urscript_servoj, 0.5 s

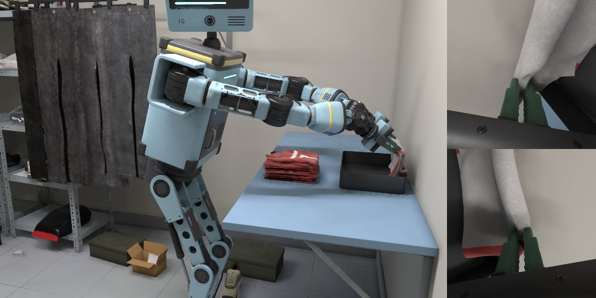R joints 90 -11 -79 26 48 -28 -51, 760 72 977, 76 35 -55, 58 3 81, 8. L joints 95 23 -94 60 28 -58 -19, 759 265 977, 77 32 -56, -59 -1 -81, 8. Torso joints 483. Base. Camera 579 -1554 1361, -28 93 -25, 96 29 0
servoj([1.5697, -0.1947, -1.3752, 0.4519, 0.8459, -0.4936, -0.8877]) # right
rq_move(236) # right
servoj([1.6499, 0.4084, -1.6397, 1.0440, 0.4873, -1.0161, -0.3379]) # left
rq_move(236) # left
set_torso([0.483])
set_base([0.000, 0.000, 0.0000])

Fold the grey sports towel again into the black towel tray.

servoj([1.5609, -0.2109, -1.3808, 0.4211, 0.8333, -0.4688, -0.8877]) # right
rq_move(245) # right
servoj([1.6539, 0.4027, -1.6735, 1.0342, 0.4896, -0.9993, -0.3099]) # left
rq_move(246) # left
